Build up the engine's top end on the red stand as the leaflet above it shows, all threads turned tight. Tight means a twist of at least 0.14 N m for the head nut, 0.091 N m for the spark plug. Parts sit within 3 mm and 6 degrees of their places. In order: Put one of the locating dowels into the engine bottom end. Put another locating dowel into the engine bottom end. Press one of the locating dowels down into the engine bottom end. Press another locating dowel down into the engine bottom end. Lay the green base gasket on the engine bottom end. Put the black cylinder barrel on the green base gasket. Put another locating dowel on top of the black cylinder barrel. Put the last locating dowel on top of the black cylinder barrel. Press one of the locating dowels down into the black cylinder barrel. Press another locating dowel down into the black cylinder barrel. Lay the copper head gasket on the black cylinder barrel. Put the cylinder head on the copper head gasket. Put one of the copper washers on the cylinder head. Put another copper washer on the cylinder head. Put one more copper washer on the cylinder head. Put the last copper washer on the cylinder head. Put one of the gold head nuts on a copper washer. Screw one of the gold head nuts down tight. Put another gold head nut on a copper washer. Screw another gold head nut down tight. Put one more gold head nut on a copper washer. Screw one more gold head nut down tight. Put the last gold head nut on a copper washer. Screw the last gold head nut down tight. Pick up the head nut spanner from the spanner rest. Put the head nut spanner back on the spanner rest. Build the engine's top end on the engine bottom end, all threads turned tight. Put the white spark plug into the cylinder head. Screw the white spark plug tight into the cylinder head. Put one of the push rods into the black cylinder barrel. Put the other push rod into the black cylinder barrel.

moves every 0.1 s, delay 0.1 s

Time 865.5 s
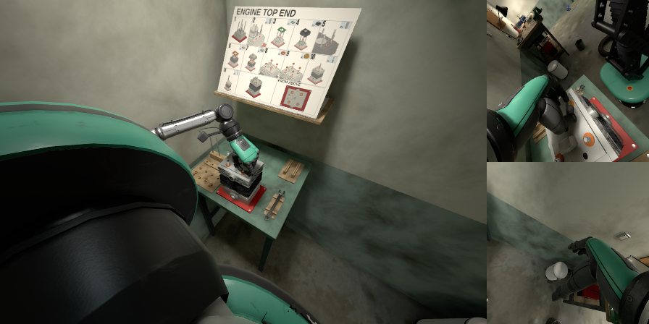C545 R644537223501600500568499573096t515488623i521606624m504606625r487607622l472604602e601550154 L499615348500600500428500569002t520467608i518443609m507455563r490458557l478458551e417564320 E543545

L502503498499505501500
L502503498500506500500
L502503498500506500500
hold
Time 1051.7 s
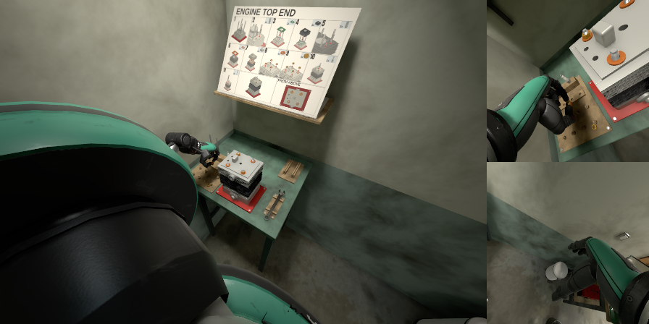C545 R644536223501600500568499573096t515488623i521606624m504606625r487607622l472604602e601550154 L464630376500600499444499417002t518466606i519442608m506456564r490458557l478459552e426598279 E543545

L529463495500497499500
L530464494500496499500
L533466493499496500500
L536470491500495500500
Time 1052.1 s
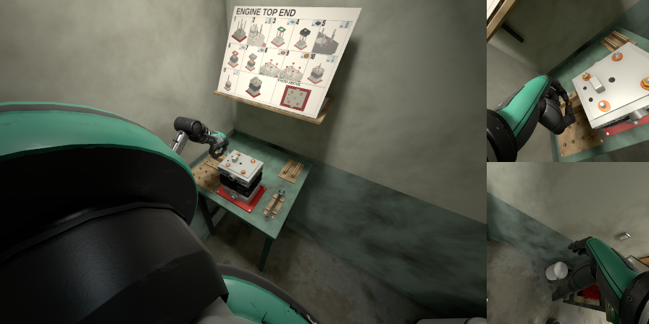C545 R644536223501600500568499573096t515488623i521606624m504606625r487607622l472604602e601550154 L476615374501600499449500414002t518466606i519442608m506456564r490458557l478459552e429599284 E543545

L538474489500495500500e518503516
L539481487500494500500
L539487487500494501500
L539494486500495501500
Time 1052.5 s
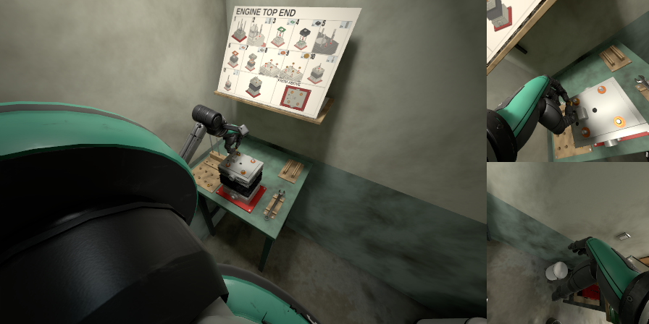C545 R644537223501600500568499573096t515488623i521606624m504606625r487607622l472604602e601550154 L492605369500600500456500410002t518466606i519442608m506456564r490458557l478459552e435600290 E543545

L536500486500496501500
L528508488500496500500
L519514492
L510515495500499500500
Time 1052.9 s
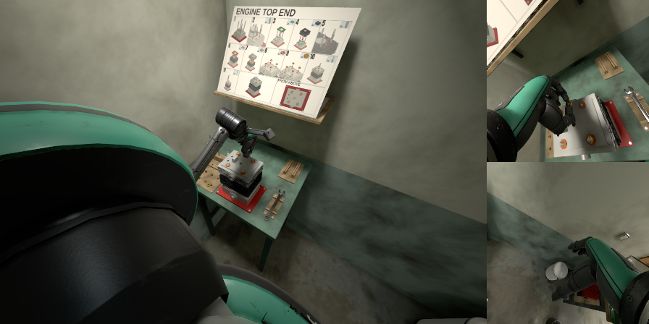C545 R644537223501600500568499573096t515488623i521606624m504606625r487607622l472604602e601550154 L505606364499600500462500408002t518466606i519442608m506456564r490458557l478459552e442601293 E543545

L503512498
L500507500
hold
L500500500
